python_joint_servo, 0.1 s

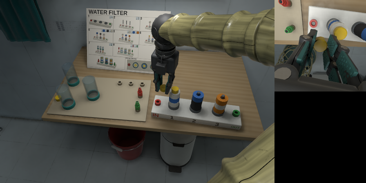R joints 136 35 43 107 -58 -67 52, 711 -178 167, 1 0 -100, -4 -100 0, 25. Torso joints 584. Base. Camera 159 -322 722, 63 29 -72, 36 -93 -6
arm.servo_j([2.369, 0.614, 0.752, 1.869, -1.011, -1.166, 0.908])
arm.gripper.move(0.025)
torso.move(0.584)
base.move(0.000, 0.000, 0.000)

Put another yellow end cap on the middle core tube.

arm.servo_j([2.386, 0.674, 0.727, 1.827, -1.021, -1.215, 0.823])
arm.gripper.move(0.022)
torso.move(0.582)
